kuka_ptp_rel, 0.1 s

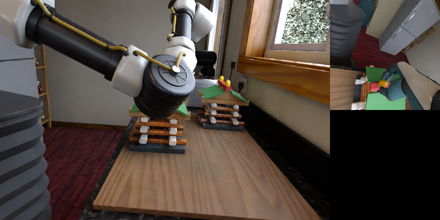R joints 30 56 108 101 -106 -47, 406 -343 248, 0 1 -100, 14 99 1, 13, tips 15 33 124, 23 63 125, 6 61 125, -10 43 56, -22 41 51. Torso joints 460. Base. Camera -252 -615 366, 89 35 -28, 38 -92 6

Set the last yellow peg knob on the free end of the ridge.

PTP_REL {A1 -0.78, A2 0.54, A3 0.39, A4 0.11, A5 1.09, A6 -0.48}
GRIP(0.0)
